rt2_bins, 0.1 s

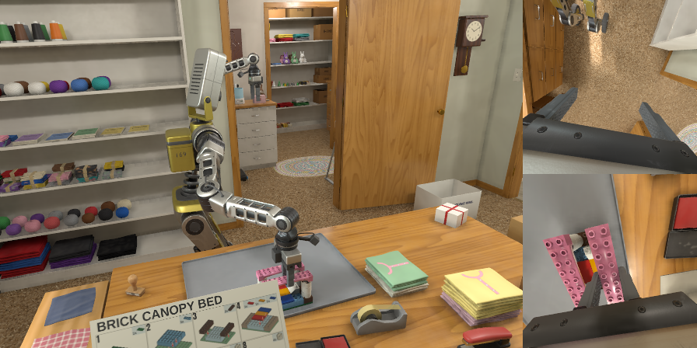R 194 -721 112, 0 0 -100, 4 -100 0, 31. L 386 337 527, 0 0 -100, 0 100 0, 110. Base. Camera -92 -1557 795, 24 91 -35, 96 -27 -4

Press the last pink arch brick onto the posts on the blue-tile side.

0 128 128 124 128 128 128 205 128 128 128 128 128 128 0 128 128 128
